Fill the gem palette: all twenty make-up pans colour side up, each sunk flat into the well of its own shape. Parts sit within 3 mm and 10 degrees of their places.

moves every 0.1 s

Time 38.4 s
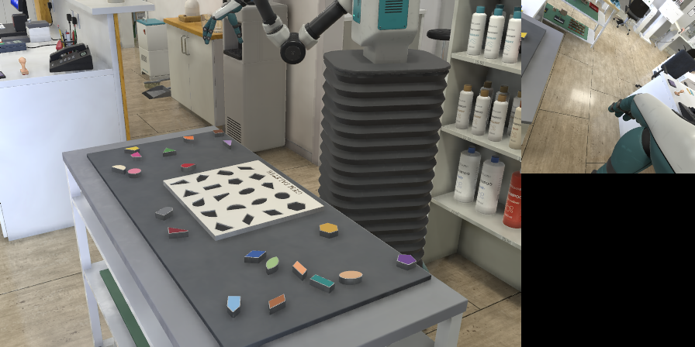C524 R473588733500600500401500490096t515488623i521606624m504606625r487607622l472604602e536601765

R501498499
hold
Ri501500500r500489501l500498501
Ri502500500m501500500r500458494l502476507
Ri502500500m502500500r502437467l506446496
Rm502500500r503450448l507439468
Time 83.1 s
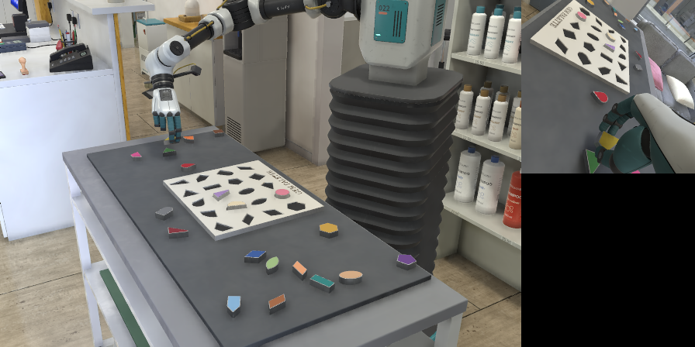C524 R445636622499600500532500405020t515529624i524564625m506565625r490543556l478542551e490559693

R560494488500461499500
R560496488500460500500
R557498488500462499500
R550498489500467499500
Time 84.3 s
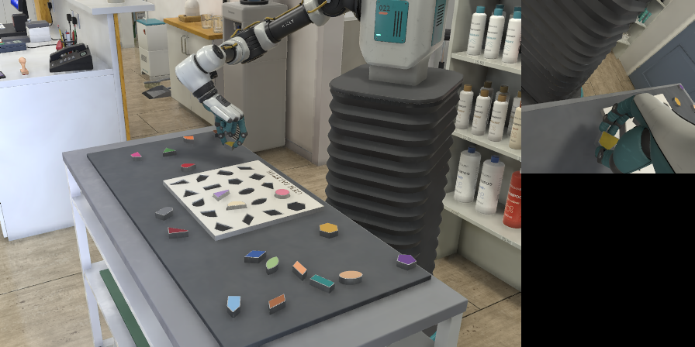C524 R484637613500600500594500467020t515529624i524564625m506565625r490543556l478542551e497584687

R501498499500500500500
B500500501
B500503510
R501499500 B501508525
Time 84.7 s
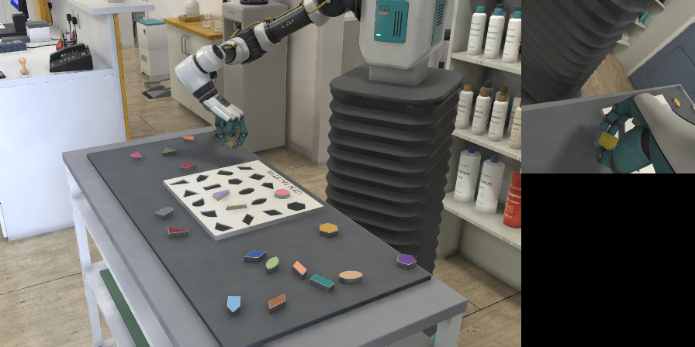C524 R484637611500600499595499468020t515529624i524564625m506565625r490543556l478542551e496584686

B501514542
B502518554
B502521563
B502521564
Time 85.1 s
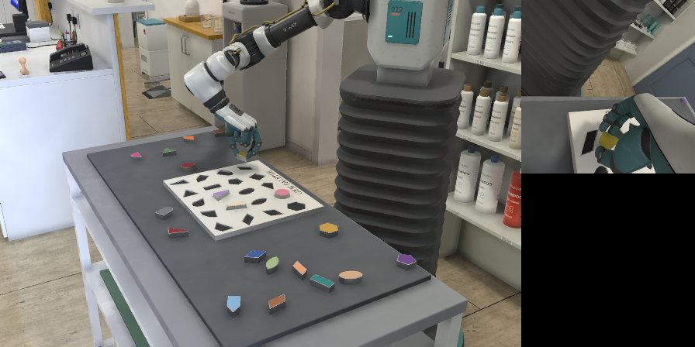C524 R495637589500600500599500483020t515529624i524564625m506565625r490543556l478542551e495584665

B501520561
B501516551
B501512536
B501506519
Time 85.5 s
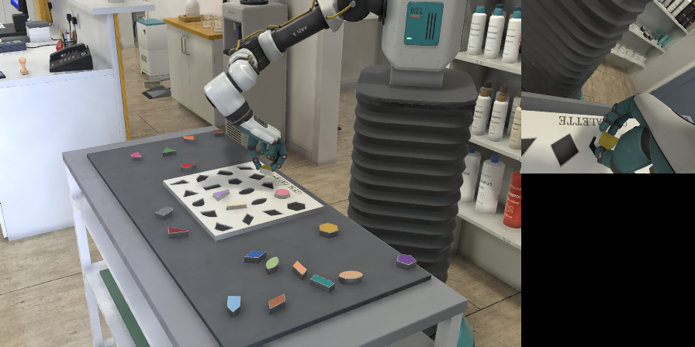C524 R509637569500600500600500498020t515529624i524564625m506565625r490543556l478542551e498584644

hold
hold
hold
hold
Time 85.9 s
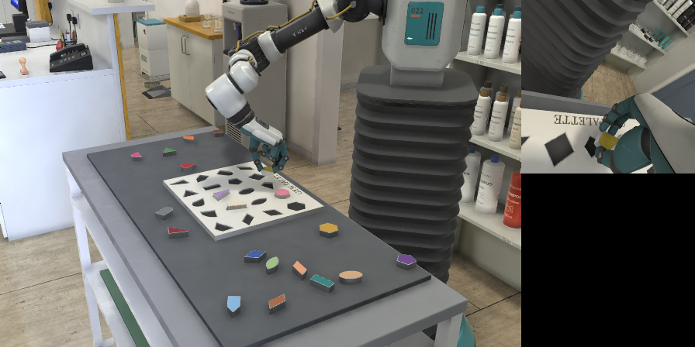C524 R509637568501600500600499499020t515529624i524564625m506565625r490543556l478542551e498584643

hold
hold
hold
hold
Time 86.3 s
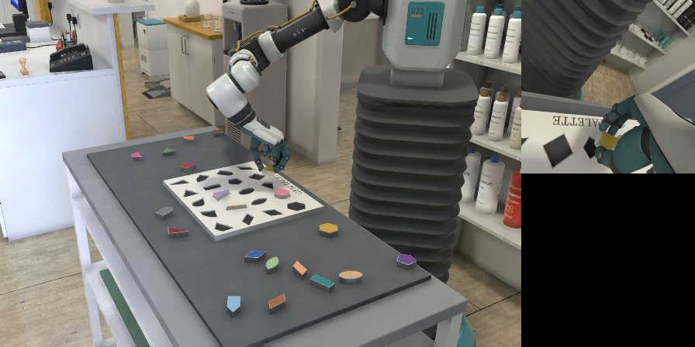C524 R510637568500600500600500499020t515529624i524564625m506565625r490543556l478542551e498584643

R500502500500501500500
R500506500500502500500
R500509500500502500500
R500511500500502500500
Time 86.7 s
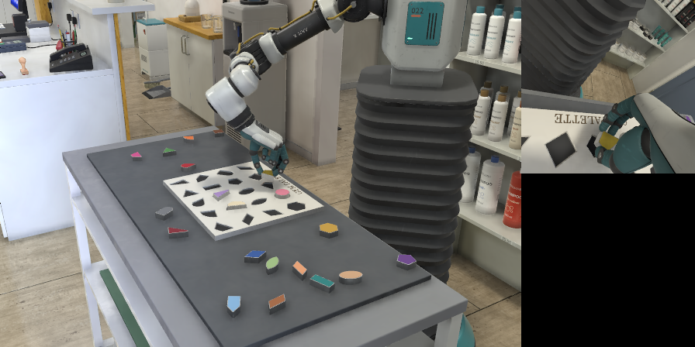C524 R509640568501600500600499497020t515529624i524564625m506565625r490543556l478542551e499585643

R501511500
R501511500
R501509500
R501506500
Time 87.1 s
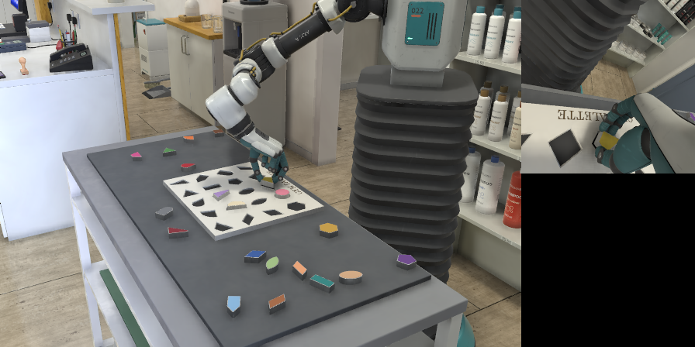C524 R509645568501600500600499496020t515529624i524564625m506565625r490543556l478542551e501589642

R501503500
R501501500
R501500500
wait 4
R500500499
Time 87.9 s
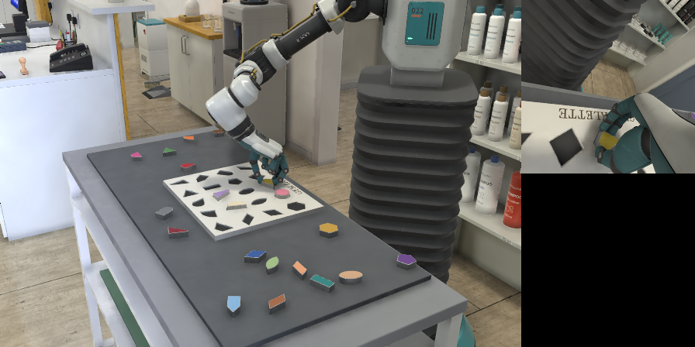C524 R509646568501600500600499496020t515529624i524564625m506566625r490543556l478542551e502591642

Rt502513497m500493498
hold
R501500500
hold
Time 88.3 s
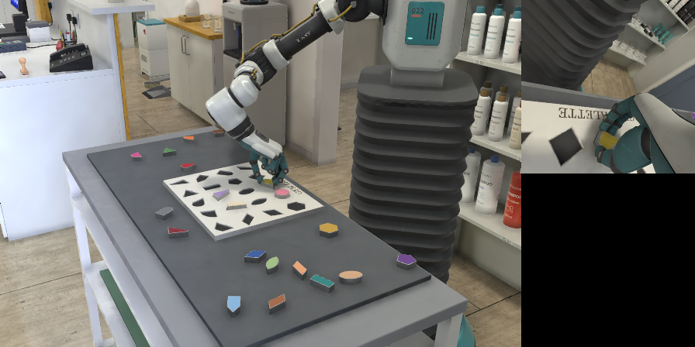C524 R509646568500600500600500496020t516530624i524564625m507566625r490543556l478542551e502591642

hold
Rt501507498i499497499m500496498
R501499500t501500500i500499500m500499500
R501498500t500498500i500502500m500502500
R500496500t500496500i500504500m500504500
